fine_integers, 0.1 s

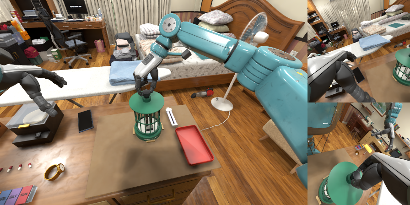R 528 -113 249, 0 0 -100, -20 98 0, 15, tips 14 26 124, 15 68 125, 6 45 63. L 507 153 303, 2 -39 -92, -100 -5 0, 96, tips 15 25 116, 21 -118 116, 4 -119 118. Base. Head -17 42. Camera 154 -25 535, 71 -22 -67, -30 -95 0
52757,-11307,24949,3182,-31243,-26,1472,1444,2650,12419,1543,6764,12529,649,4479,6306,50654,15264,30302,20496,-19564,4135,9600,1538,2499,11555,2110,-11842,11636,400,-11916,11777,0,0,0,-3041,7291

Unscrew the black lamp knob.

52750,-11326,24957,-1895,-31344,-38,1566,1515,2611,12401,1519,6832,12506,649,4430,6367,50636,15259,30309,20498,-19565,4137,9600,1529,2522,11542,2105,-11861,11626,403,-11936,11770,-1,-1,0,-3025,7291
